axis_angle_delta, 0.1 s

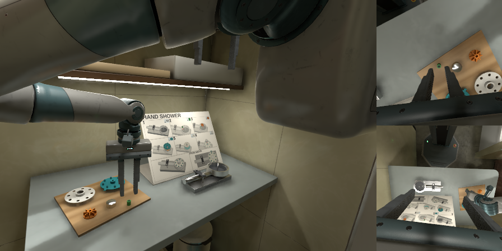R 350 36 478, -2 -1 -100, 1 100 -1, 128. L 418 287 58, 0 0 -100, 16 99 0, 30. Base. Camera -113 429 406, 81 -54 -22, -54 -84 8

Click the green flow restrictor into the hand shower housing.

right position: 0.4 0.2 0.1; rotation: 0.10 -0.99 -0.02 0.5
left position: -0.1 0.1 0.0
base: 0.0 0.0 0.0
